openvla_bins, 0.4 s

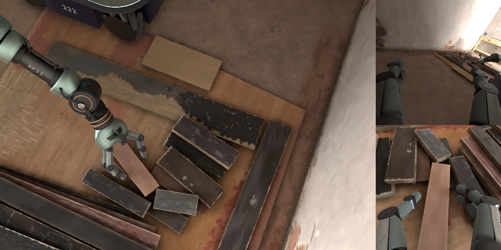R -155 105 1050, 40 75 53, -68 63 -38, 69, tips 0 -44 146, 12 42 147, -12 42 147. L 206 -643 1200, 22 94 -26, -91 10 -41, 126, tips 0 75 145, 12 -74 147, -12 -74 147. Camera 1085, 3 -33 -94

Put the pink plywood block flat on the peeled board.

128 130 135 128 128 128 140 128 128 128 128 128 128 128 128 128 128 128 128 128 128 128 255 128 128 128 128 128 128 128 128 128
